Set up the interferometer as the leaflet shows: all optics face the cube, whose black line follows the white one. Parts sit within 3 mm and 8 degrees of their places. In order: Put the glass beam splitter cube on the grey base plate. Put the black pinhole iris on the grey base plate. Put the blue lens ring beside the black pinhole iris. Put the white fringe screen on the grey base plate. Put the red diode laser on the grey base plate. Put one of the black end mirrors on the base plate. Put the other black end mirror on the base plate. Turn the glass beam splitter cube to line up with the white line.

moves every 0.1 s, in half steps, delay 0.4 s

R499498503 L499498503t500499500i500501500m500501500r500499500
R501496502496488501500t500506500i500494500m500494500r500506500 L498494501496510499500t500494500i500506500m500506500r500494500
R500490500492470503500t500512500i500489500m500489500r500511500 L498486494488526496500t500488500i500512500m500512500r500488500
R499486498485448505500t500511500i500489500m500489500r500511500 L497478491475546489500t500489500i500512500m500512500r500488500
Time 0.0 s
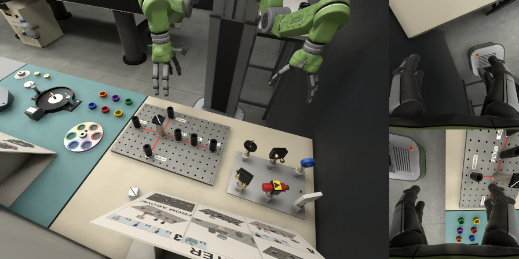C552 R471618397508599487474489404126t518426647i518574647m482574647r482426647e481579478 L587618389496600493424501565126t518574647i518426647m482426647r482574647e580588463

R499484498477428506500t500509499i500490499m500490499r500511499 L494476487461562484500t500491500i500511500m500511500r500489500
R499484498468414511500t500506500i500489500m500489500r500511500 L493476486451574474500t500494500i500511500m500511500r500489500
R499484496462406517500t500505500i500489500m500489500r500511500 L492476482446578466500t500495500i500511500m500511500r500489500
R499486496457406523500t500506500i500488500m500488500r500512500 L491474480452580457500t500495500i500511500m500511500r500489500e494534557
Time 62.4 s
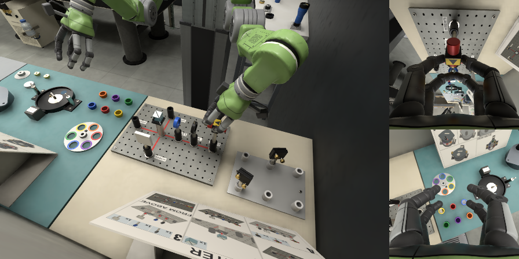C552 R398589384461579452423500563050t518467647i518533647m482533647r482467647e441586474 L509608340459590515466500406024t519518647i518478647m482495642r482506642e536570405

L501508502
L501508502
L501508502
L499508504
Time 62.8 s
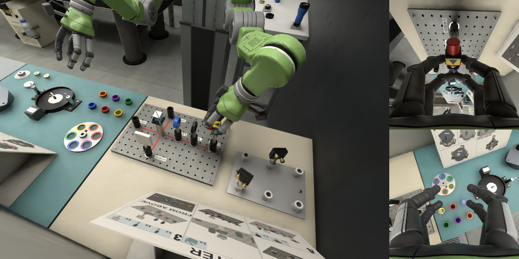C552 R398589384461579452423500563050t518467647i518533647m482533647r482467647e441586474 L509610340459590515466500406024t519518647i518478647m482495642r482506642e536571406

L499508504
L501508502
L501508502
L501508502
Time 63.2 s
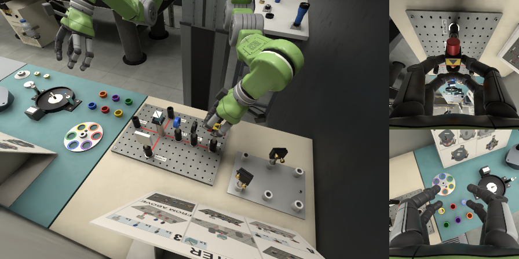C552 R398589384461579452423500563050t518467647i518533647m482533647r482467647e441586474 L509613340459590515466500406024t519518647i518478647m482495642r482506642e536573406

L499508504t499483493
L499508504
L501508502i501528488
L501504502
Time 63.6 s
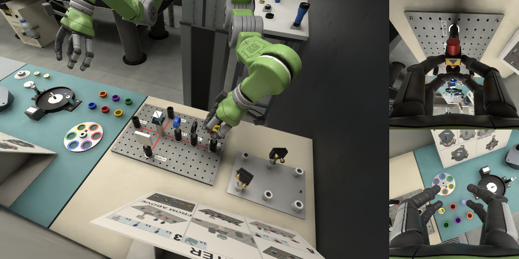C552 R398589384461579452423500563050t518467647i518533647m482533647r482467647e441586474 L509615340459590515466500406024t519518647i518478647m482495642r482506642e536575406

hold
hold
L499498503t500487495i500521492m500508496r500492496
Lt500495499i500507498m500503499r500497499
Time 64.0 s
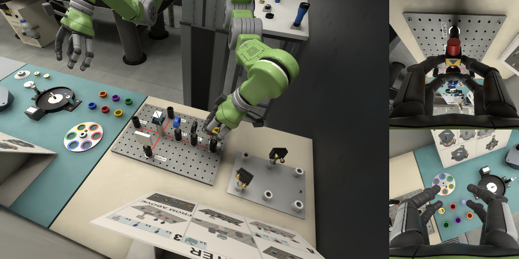C552 R398589384461579452423500563050t518467647i518533647m482533647r482467647e441586474 L509617340459590515466501406024t518518647i518478647m482495642r482506642e536576406

Lt500501500i500499500m500499500r500501500
Lt500501500i500499500m500499500r500501500
L501498502t500502500i500499500m500498500r500502500
L501494502t500502500i500498500m500498500r500502500
L501476502500498500500t500505499i500495500m500492501r500508501
L503460501501492502500t500510499i500490499m500482503r500517503
L507460496502468506500t500514499i500486499m500476503r500523503e509494508
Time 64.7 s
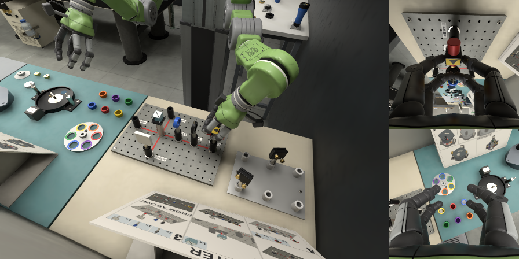C552 R398589384461579452423500563050t518467647i518533647m482533647r482467647e441586474 L509617340459590515466500406028t518520647i518476647m482493642r482508642e536576406

Re499500498 L511470488503440509500t500512500m500479503r500521503e515528520
L515478482501420515500i500494500m500486501
L518486479498410520500t500502500i500500501m500493501r500507501
L517492482496414518500i500501500
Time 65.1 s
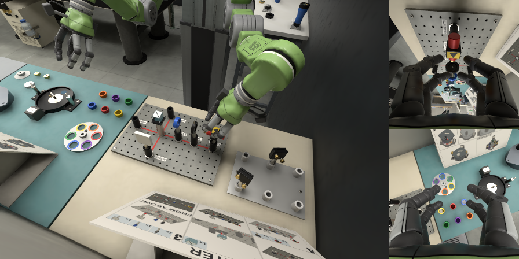C552 R398589384461579452423500563050t518467647i518533647m482533647r482467647e441586474 L509612339457589513472500404042t518528647i518470647m482482644r482518644e537574406

L511496483494424515500r500502500
L511498482493424511500i500501500m500499500
L512500479492414509500
L511502475494404506500
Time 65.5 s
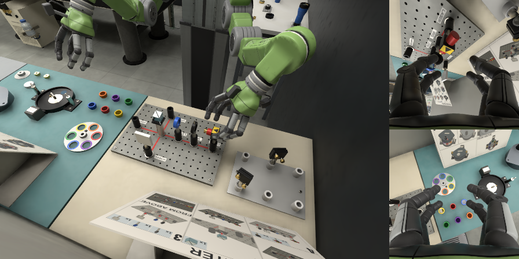C552 R398589385461579452423500563050t518467647i518533647m482533647r482467647e441586473 L513608334448584483531501405059t518537647i518462647m482464646r482535647e540586413

L512504473499400503500
L512508468500400500500
L513510464501400497500
L516516461501402497500
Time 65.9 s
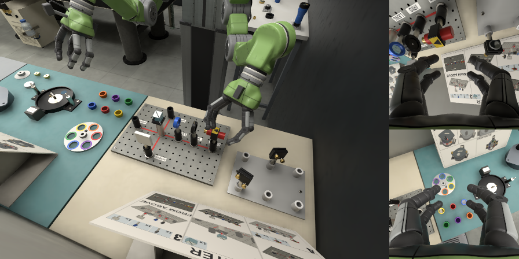C552 R398589384461579452423500563050t518467647i518533647m482533647r482467647e441586473 L516608328463579451581501441058t518537646i518463647m482463647r482537647e538598423

L519522457499402498500
L521532455497406497500
L525542456494420496500
L529548461496442495500
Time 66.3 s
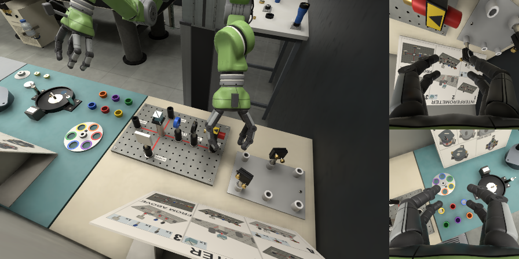C552 R398589385461579452423500563050t518467647i518533647m482533647r482467647e441586473 L520610320506579439599501511058t518537646i518463647m482463647r482537647e532600424

L526544472499470496500
L520532485499490498500
L511516496
hold
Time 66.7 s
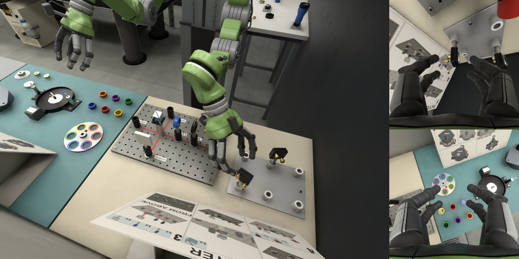C552 R398589384461579452423500563050t518467647i518533647m482533647r482467647e441586473 L526618310543577453573501568058t518537646i518463647m482463647r482537647e523596410

hold
hold
L503508497500492500500t500496500i500505500m500504500r500496500
L506514494501484502500t500490500i500510500m500510500r500490500
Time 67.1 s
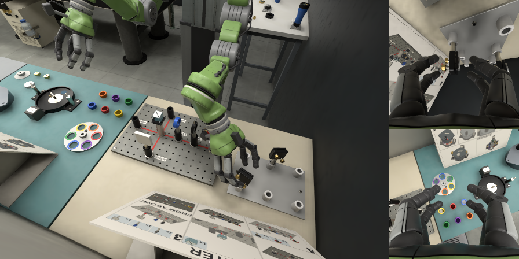C552 R398589385461579452423500563050t518467647i518533647m482533647r482467647e441586474 L530624307548576457567500574058t518537646i518463647m482463647r482537647e522595406

L505508496t500488500i500512500m500512500r500488500
Lt500488500i500512500m500512500r500488500
Lt500488500i500513500m500512500r500488500
L499498504t500488500i500513500m500512500r500488500
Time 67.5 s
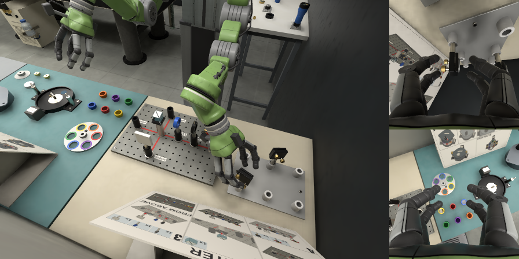C552 R398589385461579452423500563050t518467647i518533647m482533647r482467647e441586474 L530625306549577459564500577054t518535647i518465647m482465647r482535647e522595405

Lt500489500i500512500m500512500r500488500
Lt500497499i500505498m500505498r500495498
Lt500493496i500511494m500511495r500490495
Lt500488494i500518491m500518492r500483492
